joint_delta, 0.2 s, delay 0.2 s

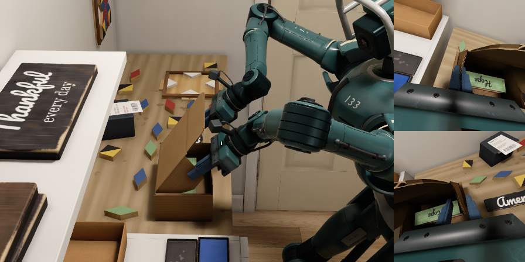R joints 108 35 -106 126 -132 81 102, 493 -104 150, 76 -2 -65, -6 -100 -4, 32. L joints 126 28 -127 127 -129 66 114, 492 107 144, 77 1 -64, 4 -100 2, 2. Torso joints 318. Base. Camera 454 1275 978, 2 -85 -52, -100 -3 0

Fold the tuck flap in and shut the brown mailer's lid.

R561564505580519472420500 L499503500498504495498498
